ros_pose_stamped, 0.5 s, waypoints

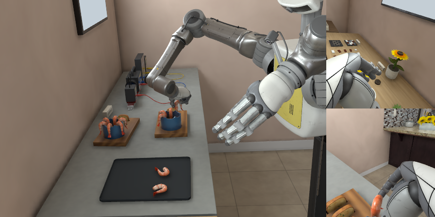R 416 -551 137, 8 -56 -82, -95 -30 11, 25, tips 14 21 134, 16 76 135, 7 48 73, -11 45 65. L 461 413 446, 65 -39 -65, -49 -87 3, 104, tips 9 10 133, 25 -112 135, 6 -113 135, -11 -113 131. Camera 675 1113 756, -10 -93 -36, -99 13 -7
right_pose: {position: {x: 0.4158, y: -0.5511, z: 0.1369}, orientation: {x: 0.781, y: -0.550, z: 0.203, w: 0.216}}
right_gripper: {position: 0.0247}
right_thumb: {thumb_x: 0.0137, thumb_y: 0.0210, thumb_z: 0.1338}
right_index: {index_x: 0.0164, index_y: 0.0760, index_z: 0.1352}
right_middle: {middle_x: 0.0073, middle_y: 0.0477, middle_z: 0.0726}
right_ring: {ring_x: -0.0108, ring_y: 0.0445, ring_z: 0.0650}
left_pose: {position: {x: 0.4611, y: 0.4134, z: 0.4465}, orientation: {x: 0.881, y: -0.225, z: 0.400, w: 0.117}}
left_gripper: {position: 0.1037}
left_thumb: {thumb_x: 0.0088, thumb_y: 0.0099, thumb_z: 0.1331}
left_index: {index_x: 0.0249, index_y: -0.1125, index_z: 0.1348}
left_middle: {middle_x: 0.0065, middle_y: -0.1125, middle_z: 0.1353}
left_ring: {ring_x: -0.0114, ring_y: -0.1132, ring_z: 0.1313}

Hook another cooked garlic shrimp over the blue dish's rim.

right_pose: {position: {x: 0.4158, y: -0.5510, z: 0.1344}, orientation: {x: 0.781, y: -0.550, z: 0.202, w: 0.216}}
right_gripper: {position: 0.0097}
right_thumb: {thumb_x: 0.0117, thumb_y: 0.0259, thumb_z: 0.1326}
right_index: {index_x: 0.0173, index_y: 0.0721, index_z: 0.1349}
right_ring: {ring_x: -0.0108, ring_y: 0.0445, ring_z: 0.0649}
left_pose: {position: {x: 0.4609, y: 0.4138, z: 0.4466}, orientation: {x: 0.881, y: -0.225, z: 0.400, w: 0.117}}
